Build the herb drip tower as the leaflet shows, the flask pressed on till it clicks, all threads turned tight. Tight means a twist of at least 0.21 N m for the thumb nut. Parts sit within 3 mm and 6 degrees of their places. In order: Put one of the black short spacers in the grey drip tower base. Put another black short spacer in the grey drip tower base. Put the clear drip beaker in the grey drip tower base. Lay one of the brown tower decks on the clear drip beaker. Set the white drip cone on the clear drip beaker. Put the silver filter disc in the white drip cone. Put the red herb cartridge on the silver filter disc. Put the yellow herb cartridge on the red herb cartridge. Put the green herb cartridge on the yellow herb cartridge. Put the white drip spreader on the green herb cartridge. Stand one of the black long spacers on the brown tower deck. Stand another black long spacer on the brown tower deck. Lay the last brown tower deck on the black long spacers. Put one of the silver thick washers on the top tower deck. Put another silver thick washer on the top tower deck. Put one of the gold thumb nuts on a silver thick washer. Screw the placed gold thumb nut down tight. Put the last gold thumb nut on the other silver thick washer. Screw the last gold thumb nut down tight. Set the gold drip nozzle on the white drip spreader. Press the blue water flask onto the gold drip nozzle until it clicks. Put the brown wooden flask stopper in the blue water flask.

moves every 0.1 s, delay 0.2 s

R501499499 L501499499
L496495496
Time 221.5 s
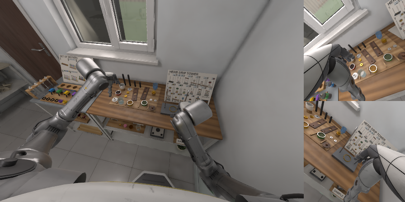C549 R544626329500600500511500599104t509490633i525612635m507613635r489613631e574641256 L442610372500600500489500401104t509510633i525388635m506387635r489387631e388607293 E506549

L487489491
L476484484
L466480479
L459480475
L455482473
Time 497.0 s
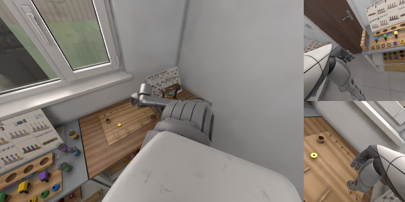C544 R467651386501600500426500567040t514523634i525578635m507579635r489543571e569611344 L360599151500600500591500459104t509510633i525388635m506387635r489387631e439603101 E434544

R457529478500496501500
R458529478500497501500
R459527479500497501500
R462523480
R470517484
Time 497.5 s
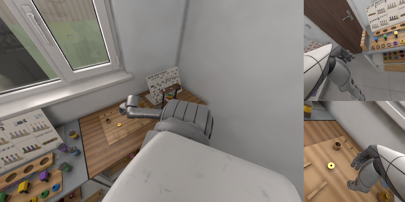C544 R443668373500600500421500561040t514523634i525578635m507579635r489543571e549625340 L360599151500600500591500459104t509510633i525388635m506387635r489387631e439603101 E434544

R480512489
R490506495
R497502498500499500500
hold
hold
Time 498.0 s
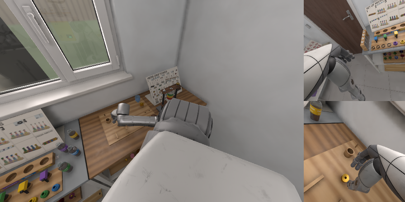C544 R433673369500600500421500561040t514523634i525578635m507579635r489543571e540630337 L360599151500600500591500459104t509510633i525388635m506387635r489387631e439603101 E434544

hold
hold
R502499501
hold
hold
hold
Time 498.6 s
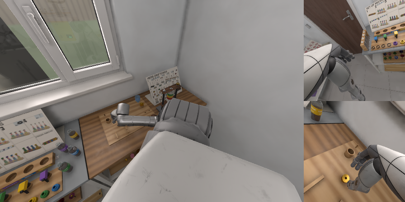C544 R433673369500600500420500560040t514523634i525578635m507579635r489543571e540629338 L360599151500600500591500459104t509510633i525388635m506387635r489387631e439603101 E434544

R501509500
R501518501
R502522501
R502521501
R501518500
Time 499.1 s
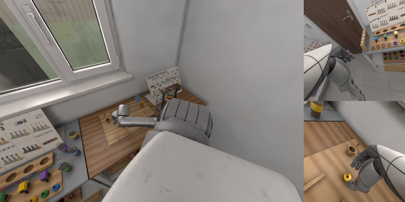C544 R433680369500600500420500560040t514523634i525578635m507579635r489543571e540631336 L360599151500600500591500459104t509510633i525388635m506387635r489387631e439603101 E434544

R501515499t500501500i500498500m500499500
R501509500t501505500i500495500m500495500
R501504500e500500501
R501501500i500495500m500495500e500499502
Rt500503500i500495500m500495500e500499501
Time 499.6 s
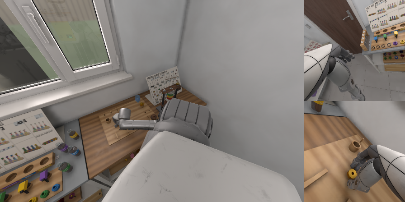C544 R433686369500600500420500560032t515527634i525574635m507575635r489543571e540632334 L360599151500600500591500459104t509510633i525388635m506387635r489387631e439603101 E434544

Ri500495500m500495500
Rt500503501i500495500m500495500
Rt500503501i500495500m500495500
Rt500501500i500499500m500495500
Rt500502499i500498499m500499499
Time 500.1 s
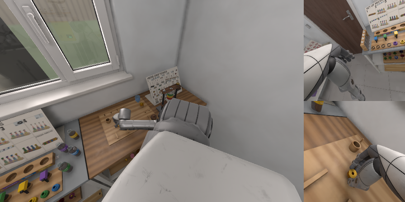C544 R433686369500600500420500560022t515530635i526568636m507567636r489543571e540632334 L360599151500600500591500459104t509510633i525388635m506387635r489387631e439603101 E434544

Rt501507499i499496499m500499499
Rt501512497i499494498m500497498r500500497
Rt501514497i499493498m500495498
Rt501512497r500500497
Rt501512497r500500497
R501498500t501512497r500500497
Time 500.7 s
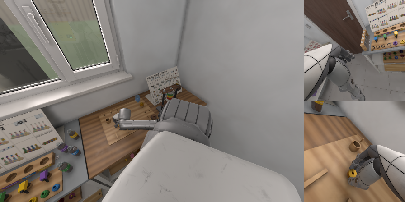C544 R433686369500600500420500560020t515531634i526568635m507567635r489544568e540632334 L360599151500600500591500459104t509510633i525388635m506387635r489387631e439603101 E434544

R501491500t501512497r500500497
R501482501t501512497r500501497
R501475500500495501500t501512497r500501497
R504473499500489500500t501512497r500501497
R512473498500484500500t501512497r500501498
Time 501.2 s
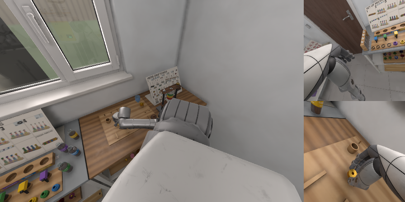C544 R434680369500600500419500558020t515531634i526568635m507566635r489544563e541630337 L360599151500600500591500459104t509510633i525388635m506387635r489387631e439603101 E434544

R521474498499481500500t501512497r500501499
R528474497499480500500t501512497r500502499
R531473497499480500500t501512497
R533473496499480500500t501512497
R534473496499480500500t501512497
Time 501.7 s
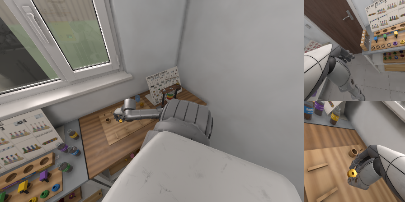C544 R444667368500600501405500530020t515531634i526568635m507566635r489547560e555614349 L360599151500600500591500459104t509510633i525388635m506387635r489387631e439603101 E434544

R534473496499480500500t501512497
R535472497499480500500t501512497
R535472499499480500500t501512497
R535472501499480500500t501512497
R534472504499480499500t501512497
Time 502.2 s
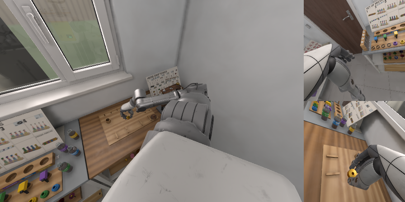C544 R462652366500600501400500492020t515531634i526568635m507566635r489547560e571583361 L360599151500600500591500459104t509510633i525388635m506387635r489387631e439603101 E434544

R534471508499481499500t501512497
R533471512500481499500t501512497e490413508
R531471514500481500500t501512497e504454496
R531470517499480500500t501512497e518496489
R532469520499480499500t501512497
